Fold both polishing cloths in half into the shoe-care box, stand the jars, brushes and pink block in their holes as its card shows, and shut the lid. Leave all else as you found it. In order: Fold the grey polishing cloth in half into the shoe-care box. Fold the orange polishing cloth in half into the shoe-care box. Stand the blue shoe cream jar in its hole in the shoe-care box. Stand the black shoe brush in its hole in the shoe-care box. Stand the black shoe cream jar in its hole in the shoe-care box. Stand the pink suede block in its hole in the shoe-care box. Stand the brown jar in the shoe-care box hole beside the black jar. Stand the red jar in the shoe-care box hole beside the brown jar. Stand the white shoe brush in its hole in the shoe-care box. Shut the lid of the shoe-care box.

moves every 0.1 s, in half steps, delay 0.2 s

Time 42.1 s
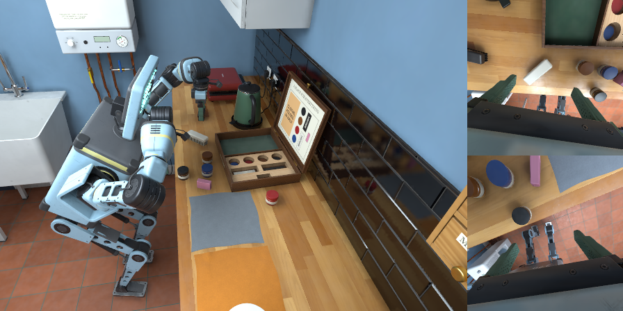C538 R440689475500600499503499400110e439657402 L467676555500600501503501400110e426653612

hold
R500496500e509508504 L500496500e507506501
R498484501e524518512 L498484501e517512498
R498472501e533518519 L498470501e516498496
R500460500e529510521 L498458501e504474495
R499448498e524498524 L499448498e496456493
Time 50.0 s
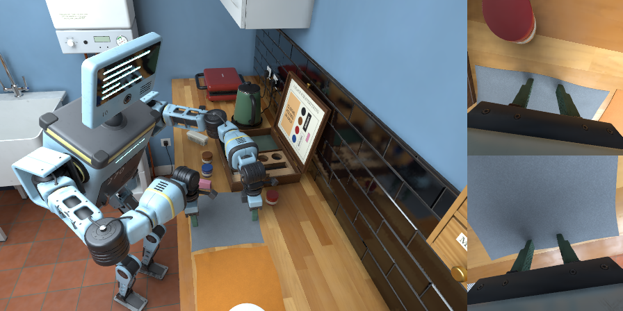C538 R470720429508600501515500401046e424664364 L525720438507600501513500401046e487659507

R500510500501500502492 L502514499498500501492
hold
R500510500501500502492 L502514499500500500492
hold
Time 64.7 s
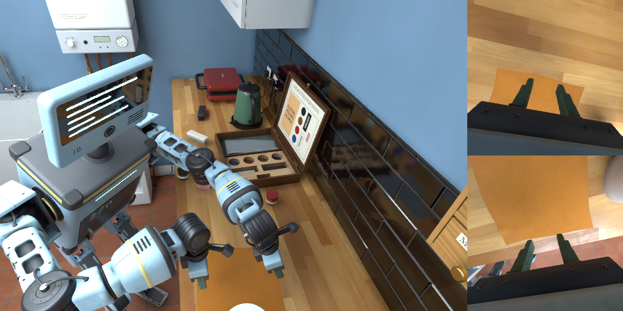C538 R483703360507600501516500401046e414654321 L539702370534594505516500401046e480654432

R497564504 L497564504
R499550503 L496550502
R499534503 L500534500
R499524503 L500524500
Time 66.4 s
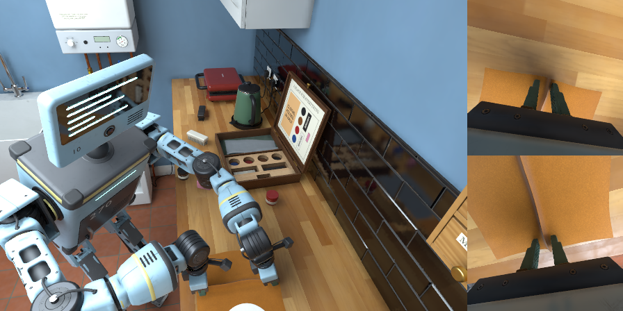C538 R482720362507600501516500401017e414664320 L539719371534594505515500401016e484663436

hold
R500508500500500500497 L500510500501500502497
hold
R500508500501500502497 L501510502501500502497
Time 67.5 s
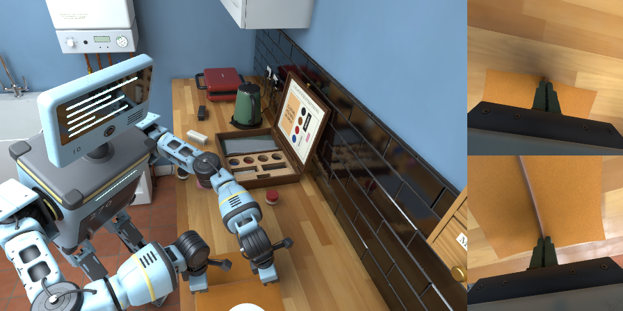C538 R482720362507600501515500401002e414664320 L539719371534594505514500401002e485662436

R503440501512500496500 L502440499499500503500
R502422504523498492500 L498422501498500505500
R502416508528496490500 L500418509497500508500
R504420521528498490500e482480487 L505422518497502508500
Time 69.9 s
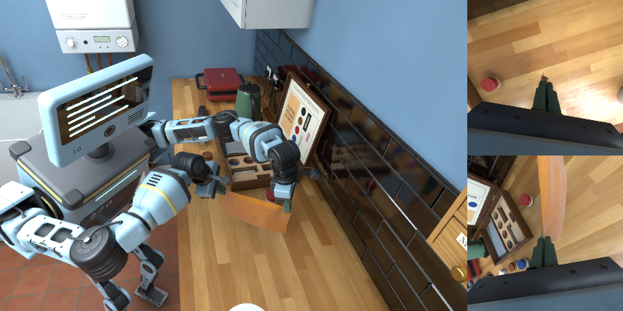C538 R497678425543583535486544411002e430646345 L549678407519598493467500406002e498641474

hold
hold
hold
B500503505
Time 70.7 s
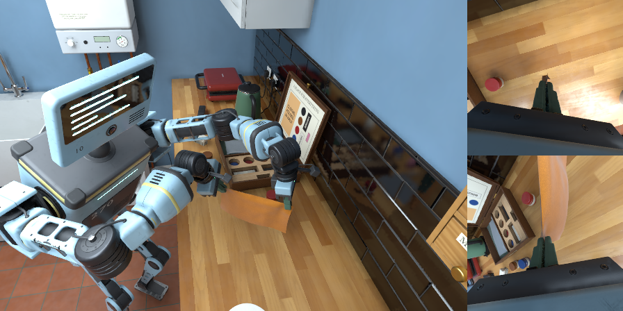C538 R498678429543583536488544411002e432646347 L550678412519598494469500405002e498641477

B495528543
B494531549
B494533554
B494535556
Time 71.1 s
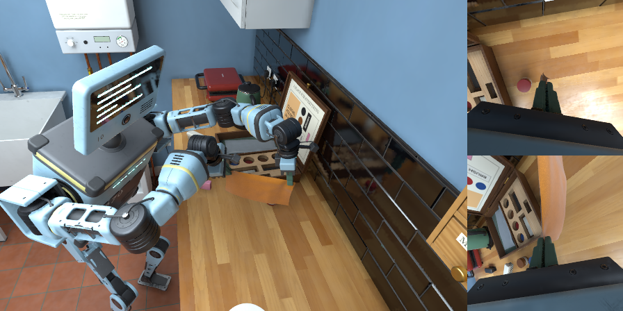C538 R502678455538583540499544410002e445646363 L557678443520598496480500402002e497641500

B494536557
B493536557
B493535556
B494533553
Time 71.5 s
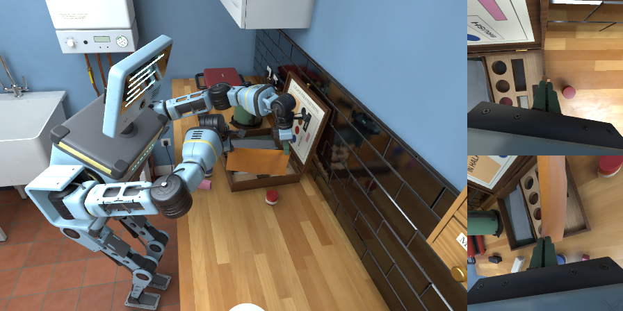C538 R504678491531583546514544411002e462646390 L559678489520598499497500400002e491641534

B495531549
B495528544
B496524538
B497519531
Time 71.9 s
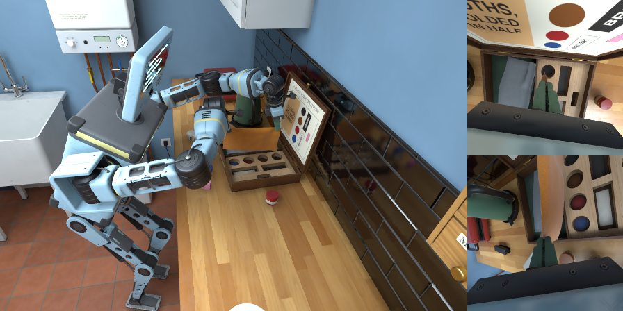C538 R499678524523583550527544414002e474646419 L554678531520598502512500401002e479641565

B498514523
B499508513
B499503505
hold
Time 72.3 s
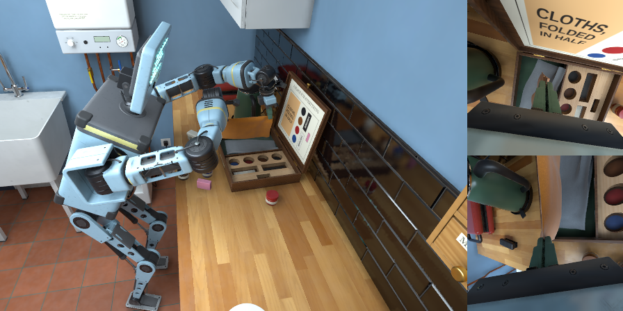C538 R494678542519583552534544417002e479646437 L548678553520598504520499402002e470641583

hold
hold
hold
hold
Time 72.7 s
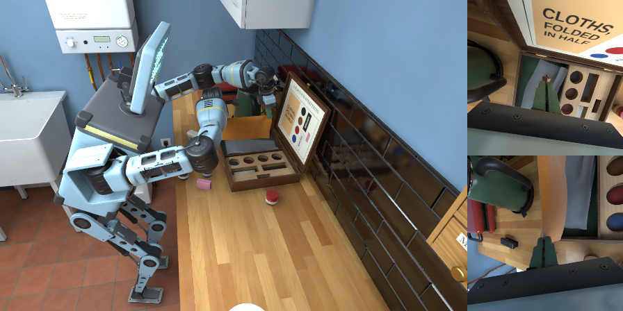C538 R494678542519583552535544417002e479646439 L548678554520598504521500402002e469641585

hold
hold
hold
hold
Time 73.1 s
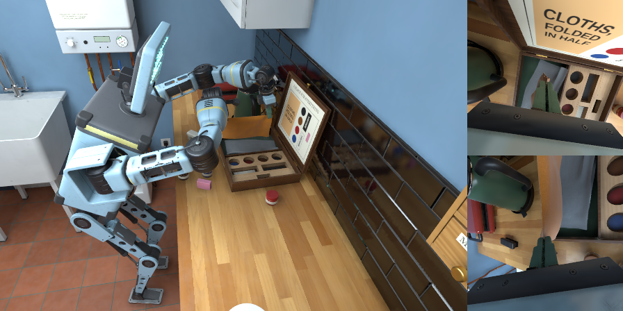C538 R494678542519583552535544417002e479646439 L548678554520598504521500402002e469641585

hold
hold
hold
hold
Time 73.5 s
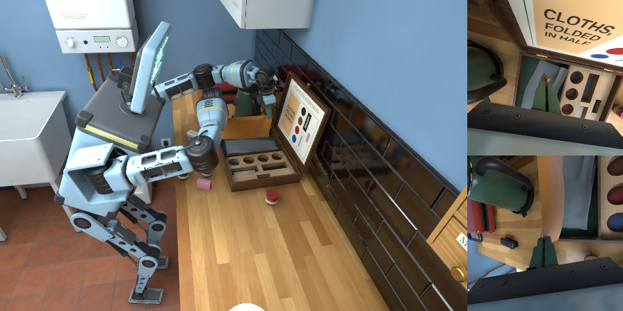C538 R494678542519583552535544417002e479646439 L548678554520598504521500402002e469641585

hold
hold
hold
hold
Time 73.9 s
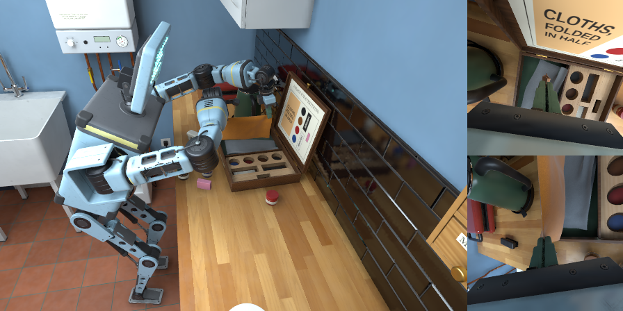C538 R494678542519583552535544417002e479646439 L548678554520598504521500402002e469641585

hold
R503498514 L503498519
R506498533 L505496540
R508500559 L507496566
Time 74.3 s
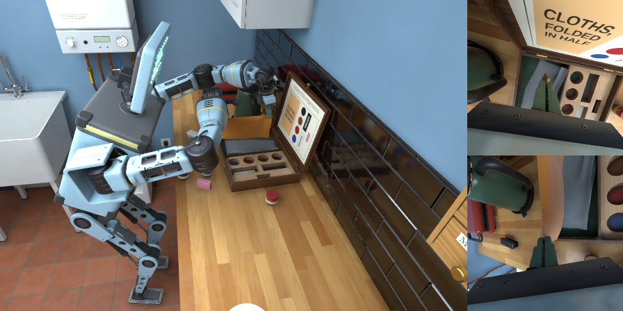C538 R494678543519583552535544417002e479646439 L548678554520598504521500402002e469641585

R509508570 L508504577
R510530554 L507528562
R508554525 L506554533502498499500
R508564494502498499500 L506564499
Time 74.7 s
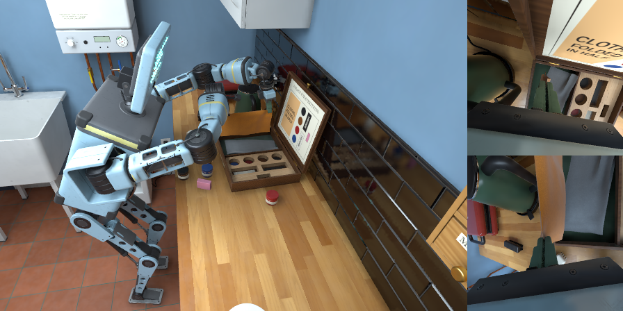C538 R496679555519583552535544417002e477647450 L549678568520598504521500402002e468642589

R509562473 L507560478
R511554460 L508552464
R509548457499500498500 L509548457
R511546456492504497500 L510546454
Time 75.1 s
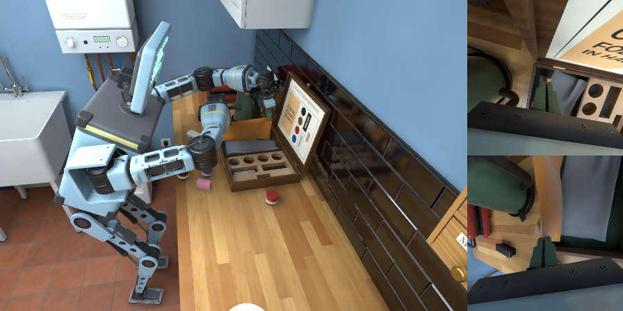C538 R497692553518583553535544418002e478653449 L551691567520598505522500402002e468648592

R510546459482506496500 L511546456
R510544459478508496500 L511544456
R508544460478508496500 L511544456
R510546459478508496500 L510546454
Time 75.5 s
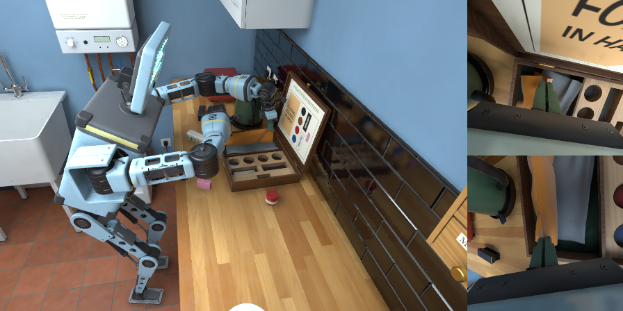C538 R500702543522587545534537413002e480657443 L553701558520598505521500402002e471652587

R510544459478508493500 L510546454
R508540464478508493500 L509538461499500498500
R506532472479508495511 L507530469499500498511
R503518485 L504518482500500500500
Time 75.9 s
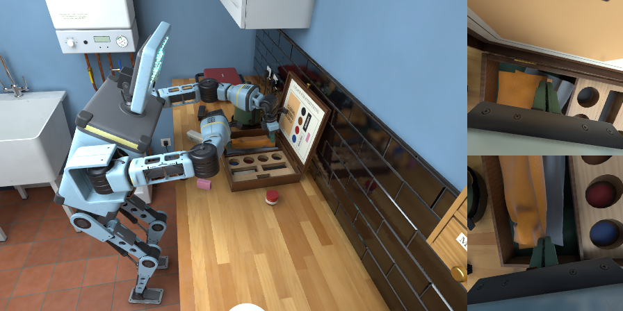C538 R502712534528591529529521407002e480656442 L555710548520598505521500402002e474657580

R503506492496502500500 L503506492
R503500489 L503500489
R504500482 L504498482
R505496475 L505496475
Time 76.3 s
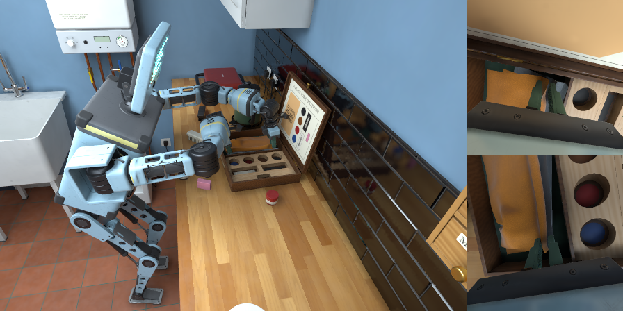C538 R503715531530593522527513405013e480656444 L556714544520598504521500402013e475660576

R507492474 L506494472
R505494484 L503494485
L502498495
R500500500
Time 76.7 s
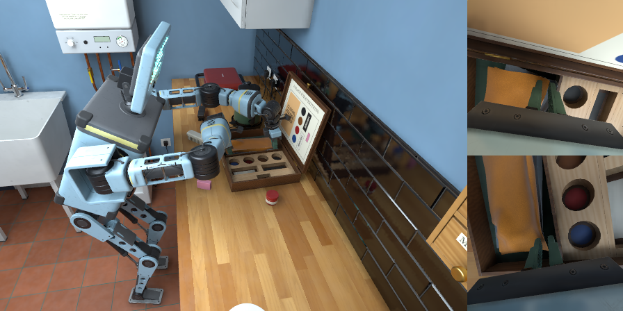C538 R504714526530593522527514405013e480655439 L557713539520598505521500402013e477659571

hold
hold
R500500500
R500488500 L500486500
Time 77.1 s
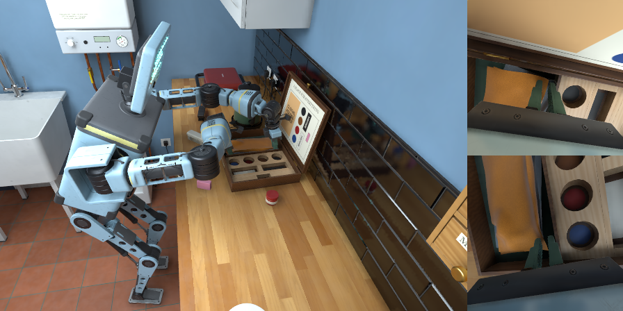C538 R504714526530593522527514405013e481655438 L557713539520598505521500402013e477659571

R500466500 L500464500
R498442496499500498500 L498438501
R494426492 L490422503
R479432477496500505520 L473430514500488500500
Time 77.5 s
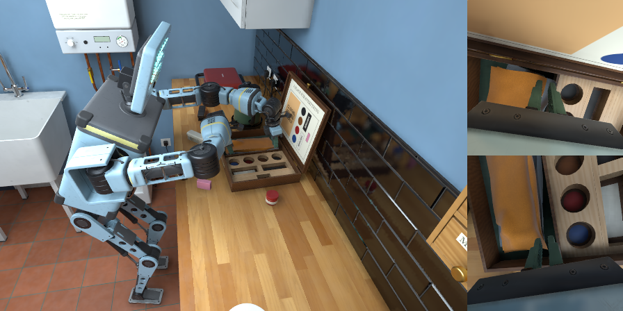C538 R504709526530593521527513405013e480654438 L557708539520598504521500402013e477658570

R461458455490504516500 L449454531502466499500
R447482437485506523533e495478469 L428478544502450499500e471468587
R438496424483508527500e497484459 L410490553502444499500
R431506414479508529523e498492456 L399496562502444499500
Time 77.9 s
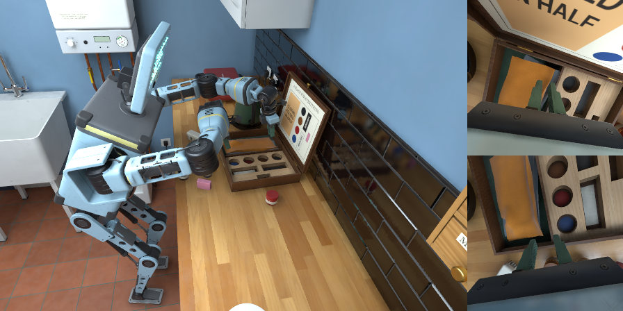C538 R498697519524596517524511404040e479646435 L550695544520598508537501407013e474650577

R431514414481506528500e498502449 L396500565502448499500
R436522421483506524500 L398504569502454499500
R453528439490504516500 L402502571502460499500
R468528460495502507500 L403502573501466502500
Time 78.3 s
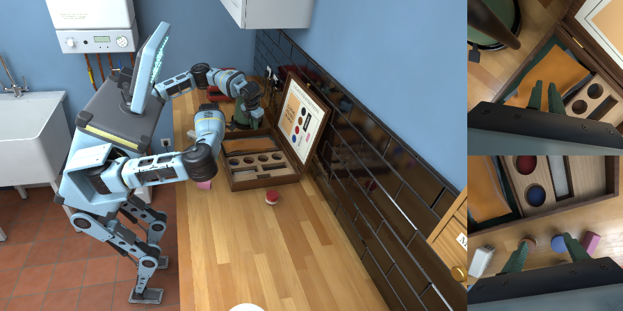C538 R484699502505600503518502402070e479644425 L529694557517597517569500428013e464645598

R485518481 L406504576501470502500
R495508494 L408506579501474502500
L411506585501476502500e417510570
L414506585500478500500
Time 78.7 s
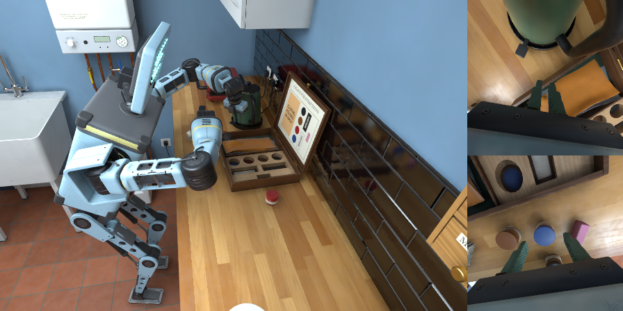C538 R478703494500600500517500401070e478647418 L508695572513597521585500447013e450646615

L417508588500478500500
L423510590501476502510
L426508592503468501500
L429510593502462499536
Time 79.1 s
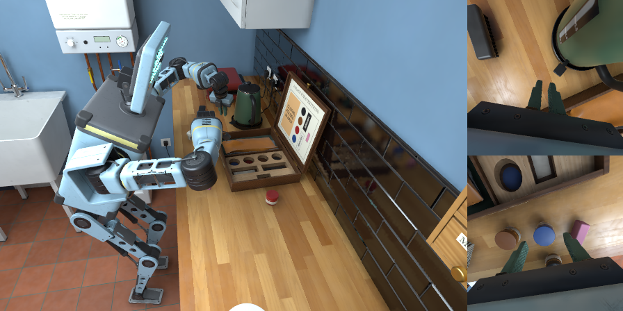C538 R478703494500600500517500401070e478647418 L490696591510597523592500462014e431650630

L430514591502456499500
L432516585503456501522
L435520574503470501500
L438524564503486501500
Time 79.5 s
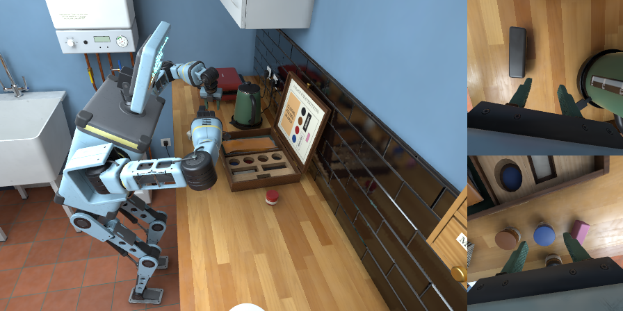C538 R478703494500600500517500401070e478647418 L475699611503596526599499490058e411659638

L447524550
L460518536
L481510519500500500500
L495504507
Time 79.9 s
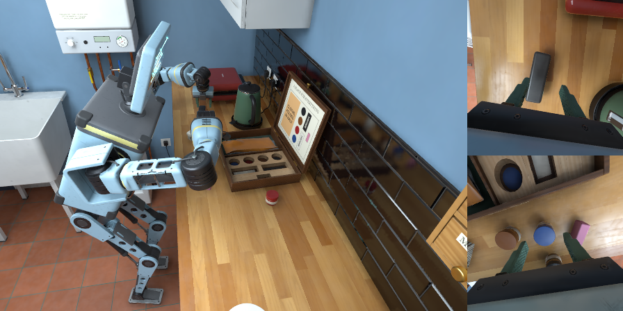C538 R478703494500600500517500401070e478647418 L462703623500596527600500500059e395666640

hold
L500500500
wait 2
R500502500
R500514500
R498526501500500500497
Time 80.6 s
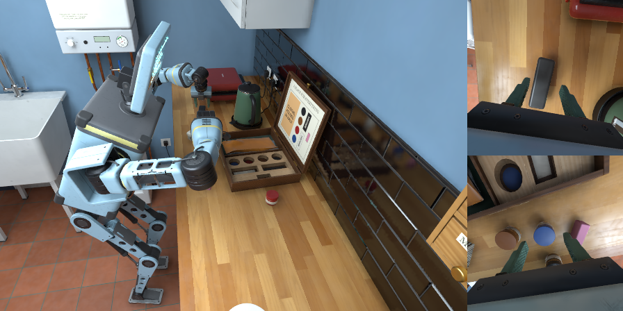C538 R478703494500600500517499401070e478647418 L461704625500596527600500500059e391668640

R496534502
R496536502
R496536502
R499530503502500499475
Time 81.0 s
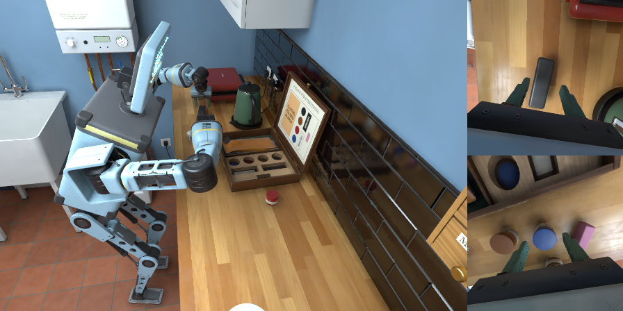C538 R477709495500600499517499401067e479649419 L461704625500596527600500500059e391668640

R498518501
hold
hold
hold
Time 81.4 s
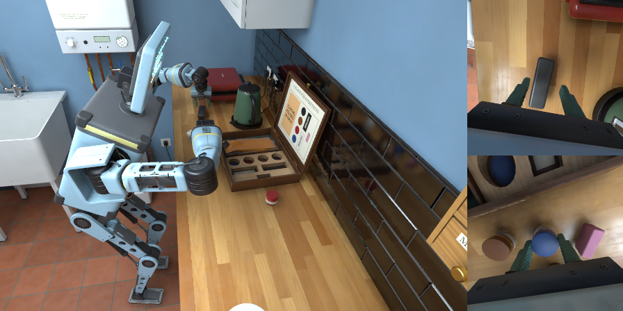C538 R477714495501600500517500401049e480653419 L461704625500596527600500500059e391668640

hold
R500484500501500502490
R500460500
R503434501500500500500
R508422503e490454507
R532430515
R560448529
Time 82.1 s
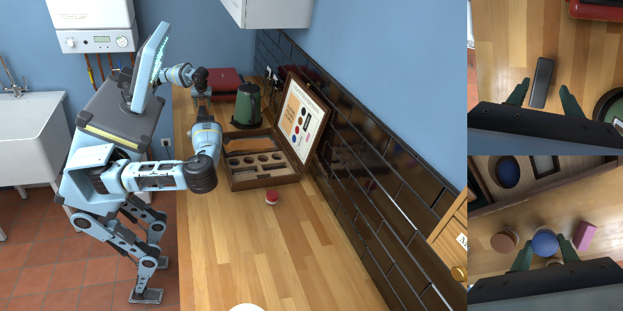C538 R477706495500600501517501401049e479649418 L461704625500596527600500500059e391668640

R580474542
R591492545
R593504544500500500500
R585510542
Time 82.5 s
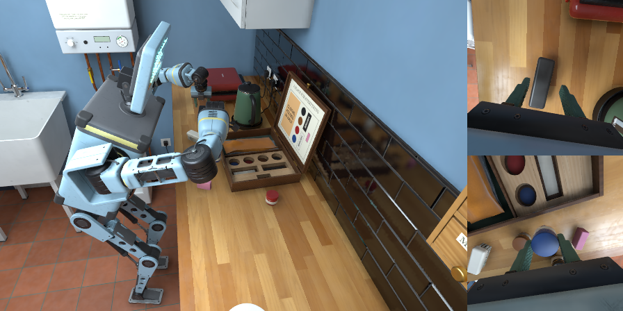C538 R489695501499600500517501401049e479644425 L461704625500596527600500500059e391668640

R561524531
R536538517
R517544507
R505540502
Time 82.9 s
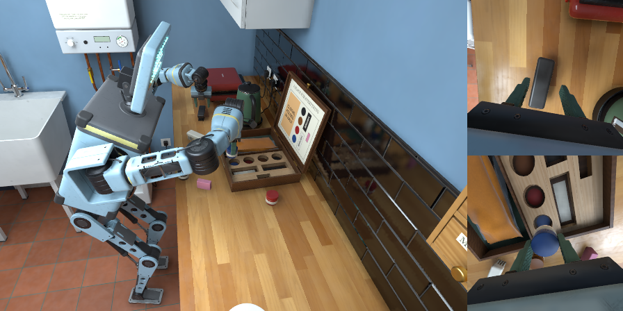C538 R506697509499600500517500401049e479648437 L461704625500596527600500500059e391668640

R500522500
R500508500
hold
hold
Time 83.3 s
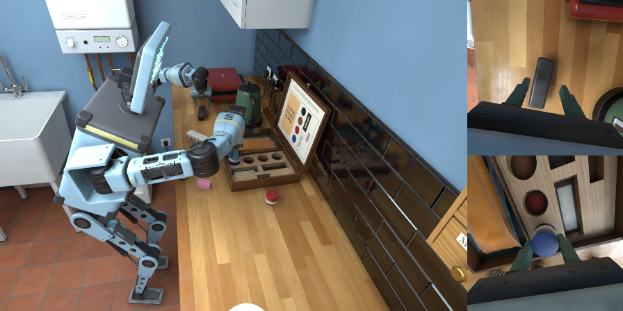C538 R508705510499600500517500401049e480652439 L461704625500596527600500500059e391668640

hold
R498500501
R497502499
R499504498
R499508498
R500510500
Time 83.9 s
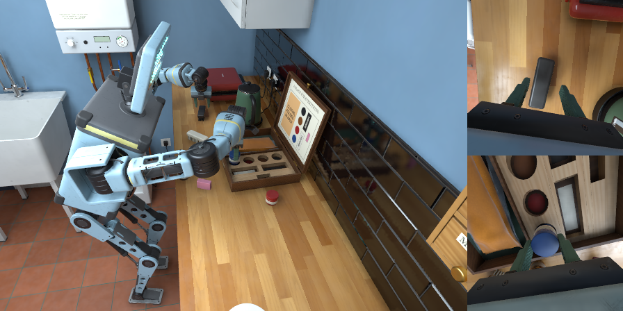C538 R508705510500600500517500401049e480652438 L461704625500596527600500500059e391668640

R500512500
R500510500
R500510500
R500510500
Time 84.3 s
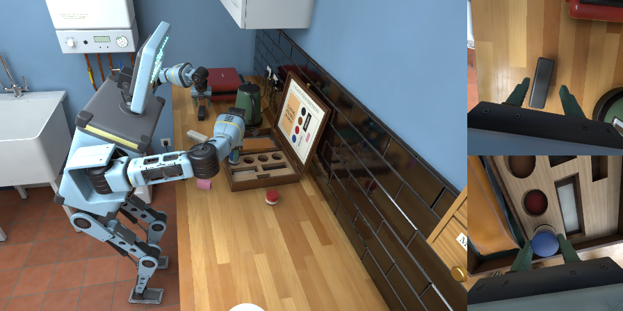C538 R508707510500600500517500401049e480653438 L461704625500596527600500500059e391668640

R500512500
R500512500
R500510500e500498500
R500508500
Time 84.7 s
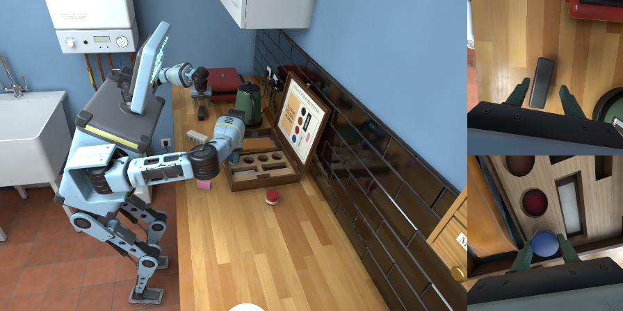C538 R508710510500600500517500401049e480655438 L461704625500596527600500500059e391668640

hold
hold
R500500500500500500510 L496512505
R500500500500500500508 L491524509500500500497
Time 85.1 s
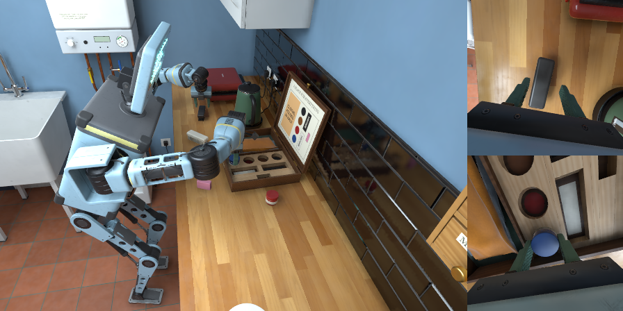C538 R508711510500600500517500401049e480655438 L461704625500596527600500500059e391668640

L490532507
R500498500e498500501 L494536505e490512498
R500486500e499492503 L498534501e495512498
R500472500 L500530500500500500476
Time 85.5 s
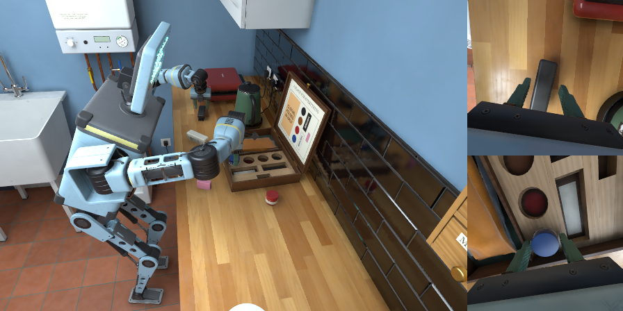C538 R508711510500600500517500401057e480655438 L459708626500596527600500500056e388669639

R500456500 L500520500
R500446500
R500450500
R500464500
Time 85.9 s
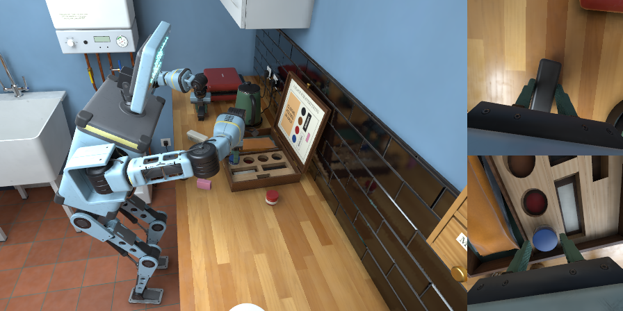C538 R508706510500600500517500401057e480652438 L459714626500596528600500500039e387671639

R500482500
L500502500500500500490
R501500502
hold
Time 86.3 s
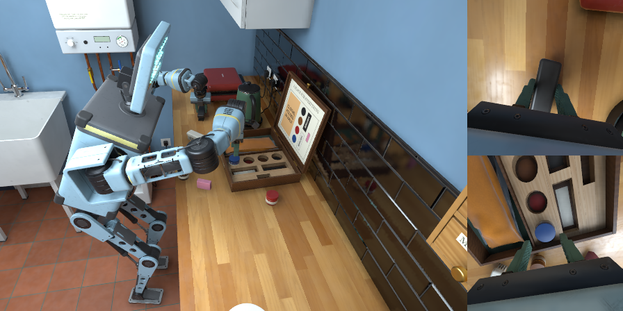C538 R507698510500600500517500401057e479648439 L459714626500596528600500500039e387670639

hold
hold
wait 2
R492500477 L500480500
R483498450499500498500 L500454500
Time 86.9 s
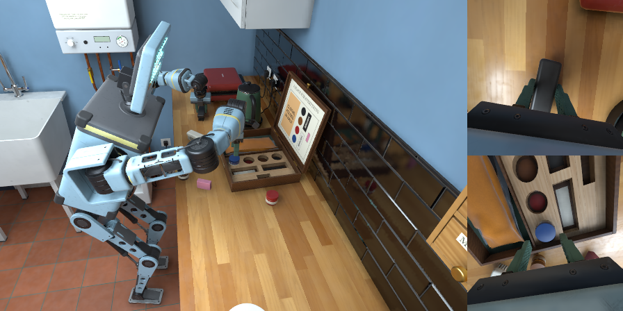C538 R508698510500600500517500401057e479648439 L459714626500596528600500500039e387670639

R476494423500498496500 L503426494
R469492406500498496500 L510414484
R467494398500498496500 L531432459
R466494396500498496500e476492389 L553460432
